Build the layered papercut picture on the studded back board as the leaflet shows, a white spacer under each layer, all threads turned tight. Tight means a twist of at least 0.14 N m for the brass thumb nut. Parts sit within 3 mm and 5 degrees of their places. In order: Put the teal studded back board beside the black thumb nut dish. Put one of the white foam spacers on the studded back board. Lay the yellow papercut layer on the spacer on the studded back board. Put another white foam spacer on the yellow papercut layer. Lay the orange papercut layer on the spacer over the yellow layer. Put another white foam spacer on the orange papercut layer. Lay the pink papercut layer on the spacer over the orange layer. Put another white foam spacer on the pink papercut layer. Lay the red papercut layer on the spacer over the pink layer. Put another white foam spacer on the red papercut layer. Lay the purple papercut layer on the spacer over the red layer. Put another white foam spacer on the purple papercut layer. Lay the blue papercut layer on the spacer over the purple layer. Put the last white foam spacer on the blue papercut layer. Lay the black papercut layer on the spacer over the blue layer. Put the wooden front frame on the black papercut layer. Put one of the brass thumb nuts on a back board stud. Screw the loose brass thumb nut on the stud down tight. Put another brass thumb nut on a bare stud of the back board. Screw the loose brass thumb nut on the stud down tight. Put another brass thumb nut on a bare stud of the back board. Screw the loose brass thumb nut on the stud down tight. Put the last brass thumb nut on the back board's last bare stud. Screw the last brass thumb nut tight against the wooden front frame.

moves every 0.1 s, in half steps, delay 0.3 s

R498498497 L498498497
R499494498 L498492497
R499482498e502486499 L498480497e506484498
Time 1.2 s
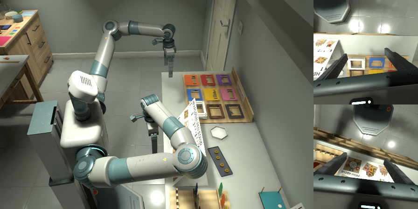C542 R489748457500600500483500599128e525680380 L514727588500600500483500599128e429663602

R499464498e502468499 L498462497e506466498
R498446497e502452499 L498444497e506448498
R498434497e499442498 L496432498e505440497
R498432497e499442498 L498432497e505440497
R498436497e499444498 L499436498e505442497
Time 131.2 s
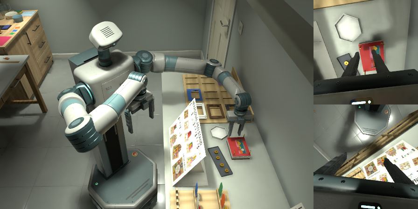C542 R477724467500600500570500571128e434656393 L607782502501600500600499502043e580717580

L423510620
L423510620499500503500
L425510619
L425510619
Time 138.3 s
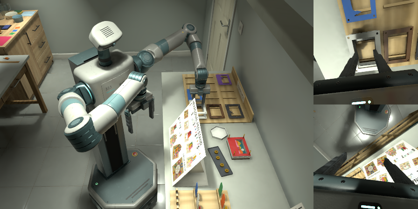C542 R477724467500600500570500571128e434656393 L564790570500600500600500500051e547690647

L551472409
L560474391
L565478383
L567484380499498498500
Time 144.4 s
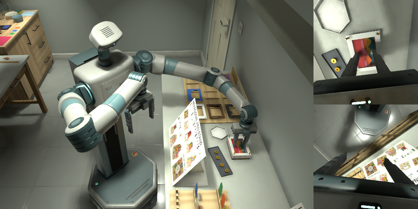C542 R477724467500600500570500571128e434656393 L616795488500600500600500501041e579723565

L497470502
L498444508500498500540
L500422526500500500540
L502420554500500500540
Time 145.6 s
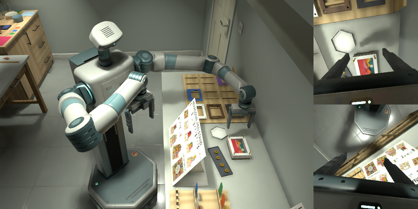C542 R477724467500600500570500571128e434656393 L618781519501600500600499501113e578714594

L508496643
L507496642
L508496643
L507494642
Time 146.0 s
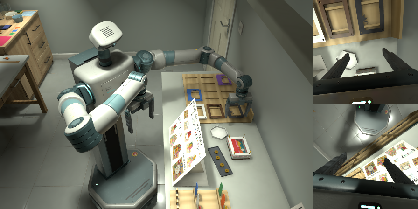C542 R477724467500600500570500571128e434656393 L620781542501600500600499501113e572710613

L507494642
L507494642
L508496643
L508496643
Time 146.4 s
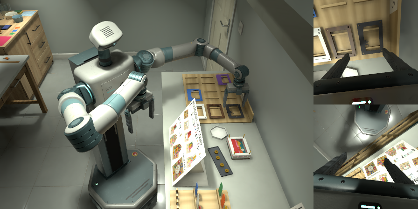C542 R477724467500600500570500571128e434656393 L621780563500600500600500501113e566706625

L508496643
L507496642
L507494642500502500500
L507494642
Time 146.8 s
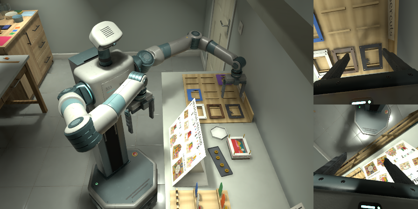C542 R477724467500600500570500571128e434656393 L623780586500600500600500501113e557699637

L508494643
L508496643e473484525
L508496643
L507496642
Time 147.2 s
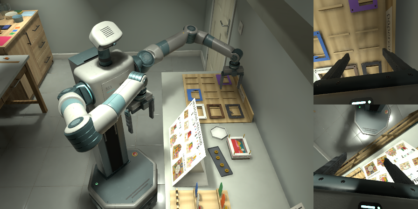C542 R477724467500600500570500571128e434656393 L624780610500600500600500501113e550692645

L507496642
L507498642
L507504642
L505522628
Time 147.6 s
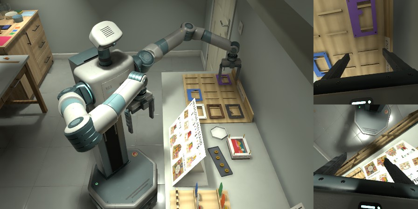C542 R477724467500600500570500571128e434656393 L626780637500600499600500500113e545689649

L503556596
L502582558
L501586528
L499566510
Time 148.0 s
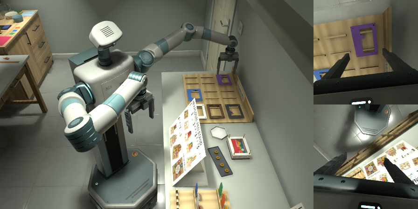C542 R477724467500600500570500571128e434656393 L627782657500600499600500501113e546690649

L498536504
hold
hold
hold
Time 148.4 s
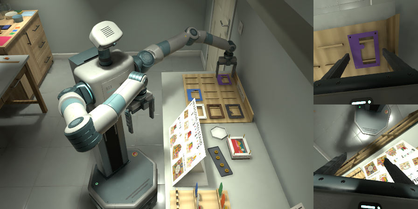C542 R477724467500600500570500571128e434656393 L628796662500600500600500500113e551696644

hold
hold
hold
hold
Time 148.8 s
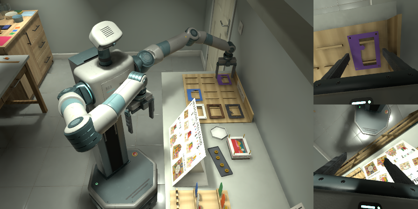C542 R477724467500600500570500571128e434656393 L628796662500600500600500501113e551696644

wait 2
L496506498
L495514496
L494520494
L495520496
L496514498
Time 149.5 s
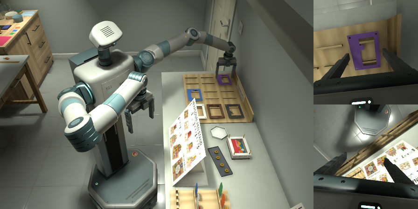C542 R477724467500600500570500571128e434656393 L628796662500600500600500501113e551696644

hold
hold
hold
L497496499500500500488
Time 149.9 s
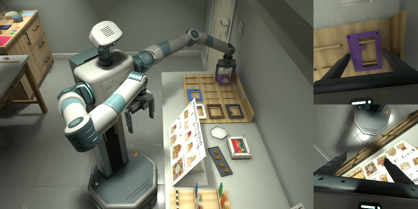C542 R477724467500600500570500571128e434656393 L628800661500600500600500501113e552698643

hold
hold
hold
L497494499500500500496
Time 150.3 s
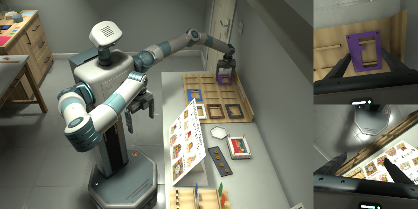C542 R477724467500600500570500571128e434656393 L628801661500600500600500501104e552698643

L497482499
L496466501
L497456499
L496456501
L497468499
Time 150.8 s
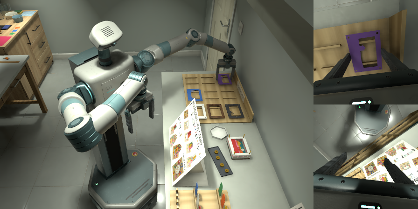C542 R477724467500600500570500571128e434656393 L628799661500600500600500501104e552698643

hold
hold
hold
L498474497
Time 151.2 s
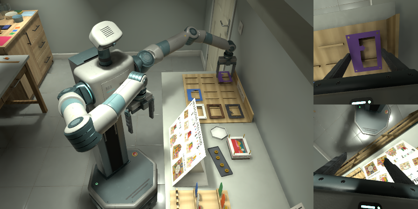C542 R476724467500600500570500571128e434656393 L628793661500600500600500501104e550695645

L496452491
L495430467
L491428439
L491446403
L489470378
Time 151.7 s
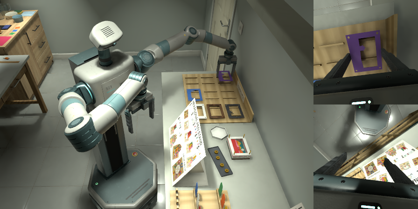C542 R477724467500600500570500571128e434656393 L628790661500600500600500501104e549694646

L488490362
L488498357
L487500356
L487500356
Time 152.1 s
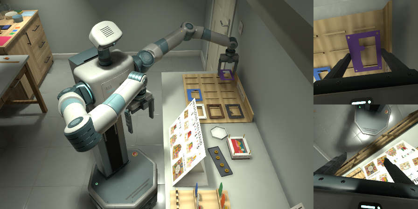C542 R476724467500600500570500571128e434656393 L627781648500600501600500501104e545689649

L487500356
L488498357
L488498357
L489498356
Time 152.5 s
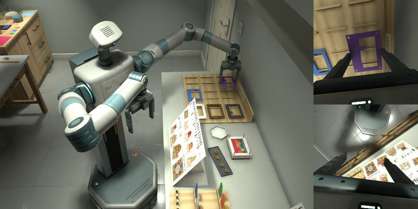C542 R477724467500600500570500571128e434656393 L625782621500600501600500501104e548690646

L488500355
L487500356
L487500356
L488498357
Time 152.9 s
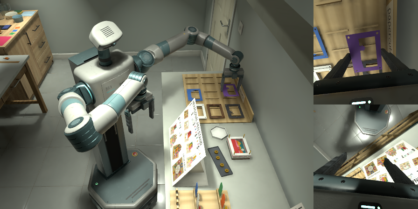C542 R477724467500600500570500571128e434656393 L624782597500600500600500501104e554696640

L488498357500498500500e553540424
L488498357
L487498356
L488498357
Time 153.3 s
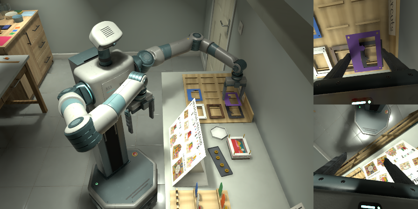C542 R477724467500600500570500571128e434656393 L622782576500600500600500501104e560702633

L488500357
L488498357
L488498357499500498500
L488498357
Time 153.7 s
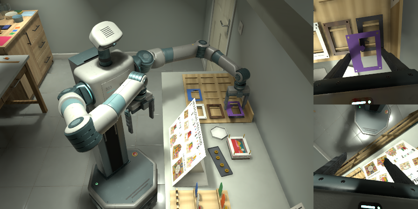C542 R477724466500600500570500571128e434656393 L621782552500600501600500502104e569708619

L488498357
L487498356
L488500357
L488500357e518512366
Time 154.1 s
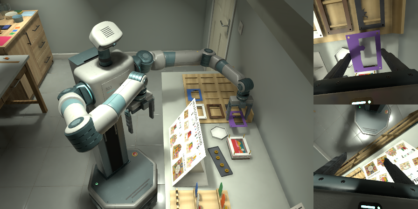C542 R477724467500600500570500571128e434656393 L619783526500600500600500502104e577715597

L487502360
L487504367499498498500
L489508388
L491508417
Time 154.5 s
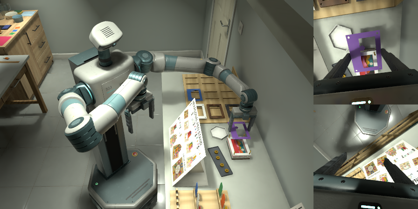C542 R477724466500600500570500571128e434656393 L618783502499600500600501502104e580717575

L494506451
hold
hold
hold
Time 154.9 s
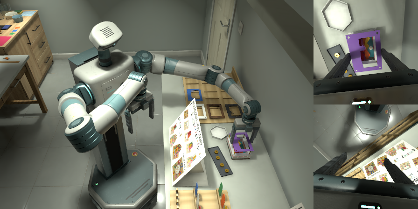C542 R477724466500600500570500571128e434656393 L616785484500600500600500503104e580719560

hold
hold
L497496502
L496496508
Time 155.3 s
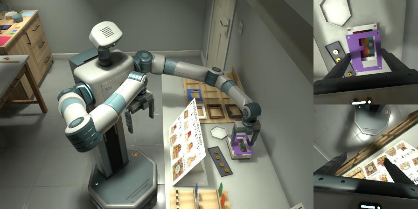C542 R477724467500600500570500571128e434656393 L616785482500600500600500503104e580719560

L496496512
L495498515
L495498515501500502500
L495498515
L497498514
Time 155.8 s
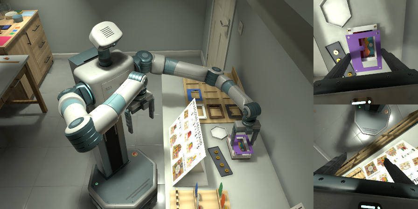C542 R477724466500600500570500571128e434656393 L616785483500600500600500503104e580719561

L497498514
L496498512
L495500511
L496500508
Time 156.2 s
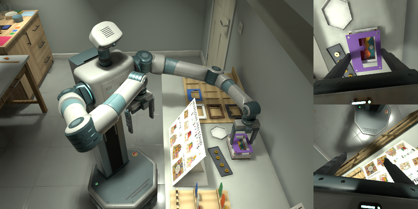C542 R477724467500600500570500571128e434656393 L616785486499600500600501503104e580719563

L497500507
L498502504
L497506502
L498508501
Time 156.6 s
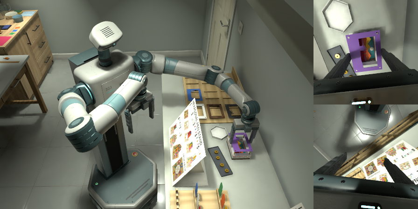C542 R477724467500600500570500571128e434656393 L616786487499600500600501503104e580719565

L497510499
L497510499
L496512501
L497512502
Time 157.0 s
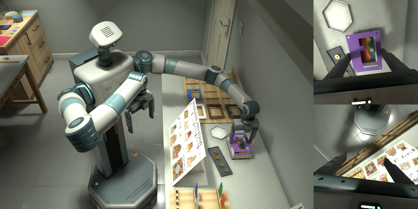C542 R477724467500600500570500571128e434656393 L616787488499600500600501503104e580720565

L497512499
L497510499
L497510499
L498510501
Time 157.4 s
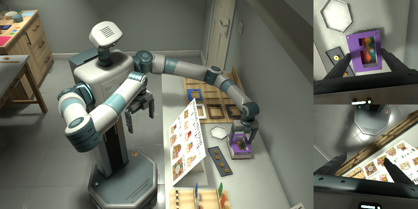C542 R477724467500600500570500571128e434656393 L616789488499600500600501503104e580721565

L498510501
L497512499
L497512499
L496510501
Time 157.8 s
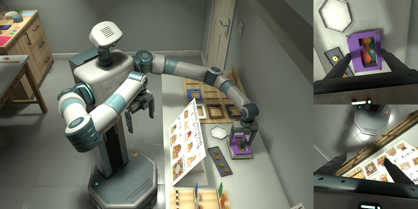C542 R477724467500600500570500571128e434656393 L616791488499600500600501503104e579722565

hold
hold
hold
hold
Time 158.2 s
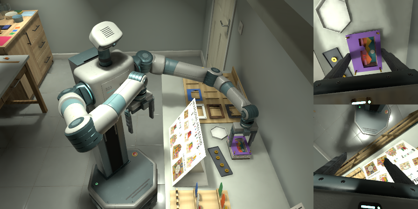C542 R477724467500600500570500571128e434656393 L616794488499600500600501503104e579723564

hold
L497498499500500500510
hold
hold
hold
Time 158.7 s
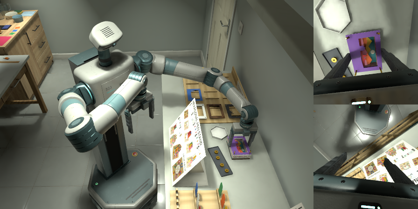C542 R477724467500600500570500571128e434656393 L616794488499600500600501503114e579723565

L498488501
L498466501
L494444509499500498460
L478428529499500498460e509468532
L461432557500500500460e506468568
L443454588500502500465
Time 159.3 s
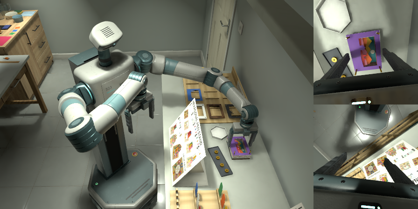C542 R477724467500600500570500571128e434656393 L616793488499600500600501503114e579723565

L428482609
L420500622
L416506624
L416510627
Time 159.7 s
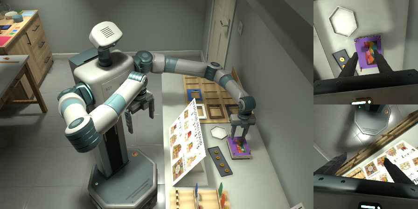C542 R477724466500600500570500571128e434656393 L611782495500600500600500502043e580718575

L415512625
L416512624
L416512624
L418512626
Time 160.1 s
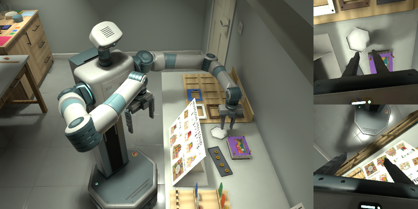C542 R477724467500600500570500571128e434656393 L597783518501600500600499502043e575715603

L418514626501502502500
L418514626
L416514624
L419518620
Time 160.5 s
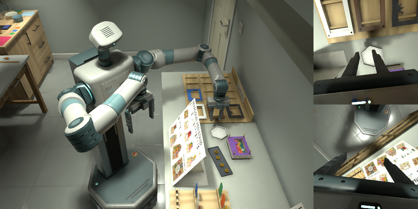C542 R477724467500600500570500571128e434656393 L584786538501600500600499502043e566709624

L427524608
L443534581
L465534552
L480524525
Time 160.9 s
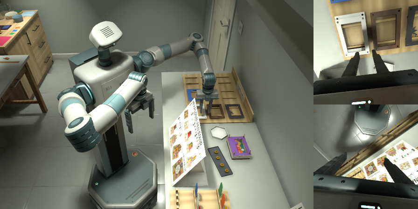C542 R477724467500600500570500571128e434656393 L570789559501600500600499501043e554697641

hold
hold
hold
hold
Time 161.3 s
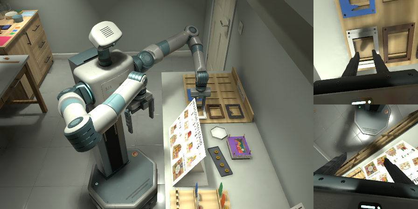C542 R477724467500600500571500571128e434656393 L565794568500600500600500501043e550693644

hold
L496508498500502500500
L495518496
L495524496
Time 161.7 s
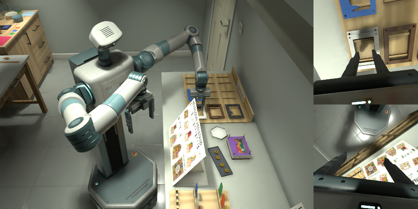C542 R477724467500600500570500571128e434656393 L565794568500600500600500501043e550693644

L497524499
hold
hold
L497500499
